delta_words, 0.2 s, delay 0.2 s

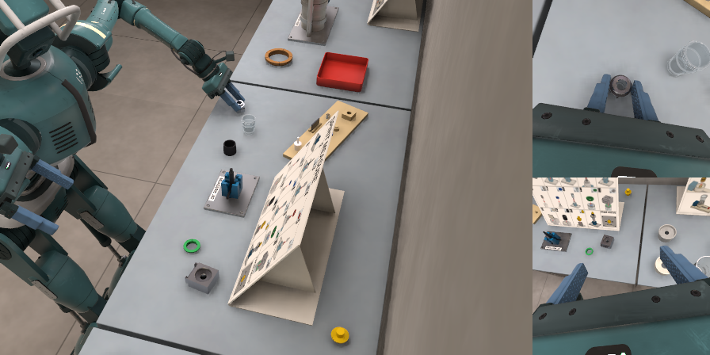R -369 749 695, 74 67 -2, 4 -8 -100, 110. L -80 1064 1414, 64 75 -16, -26 1 -97, 33. Base. Camera 1092, 0 70 71, 100 -1 0

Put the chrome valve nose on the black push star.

L up 5 near 1 close 9 B500500500
